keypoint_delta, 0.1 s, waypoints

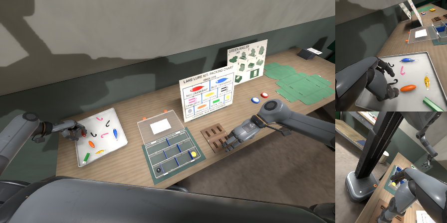R 332 574 220, -5 100 -5, -91 -7 -41, 96, tips 17 -13 122, 29 105 124, 6 107 125, -13 40 66. L -494 632 292, 23 96 -14, -49 -1 -87, 19, tips 17 -21 124, 26 -71 125, 6 -44 75, -13 -40 66. Base. Head 6 54. Camera 729, 0 81 58, 100 0 0

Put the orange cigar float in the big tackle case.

R501501500499500502500499500t500500500i501502499m500500500r500500500 L490510500498500496502500504t500501500i500500500m500500500r500500499 B500500500 E500498
